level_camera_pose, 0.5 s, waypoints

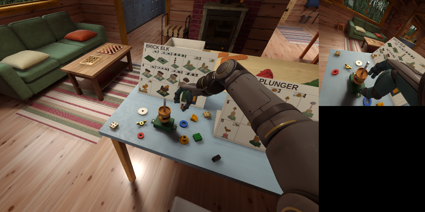R 82 367 390, -28 95 -12, -40 -1 92, 35, tips 13 15 104, 20 62 105, 5 63 105. Base. Head 22 44. Camera 1342, 0 69 72, 100 0 0
R521592347472595488460499592035t500500500i500500500m500500500 B500500500 E500500

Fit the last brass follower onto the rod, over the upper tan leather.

R529620339472595487456499590035t500499500m500499500
